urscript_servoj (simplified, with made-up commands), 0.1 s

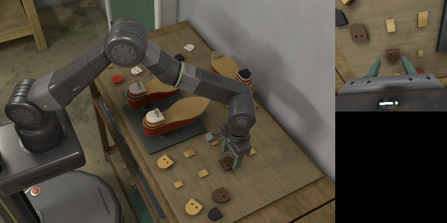R joints 31 58 52 0 70 151, 590 -400 919, 0 1 -100, 5 100 1, 60. Torso joints 467. Base. Camera 106 -909 1919, 29 59 -76, 90 -44 0
servoj([0.5491, 1.0155, 0.9108, 0.0046, 1.2170, 2.6439])
rq_move(116)
set_torso([0.467])
set_base([0.000, 0.000, 0.0000])

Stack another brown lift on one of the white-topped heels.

servoj([0.5483, 1.0286, 0.9247, 0.0034, 1.1848, 2.6445])
set_base([0.000, 0.000, 0.0005])
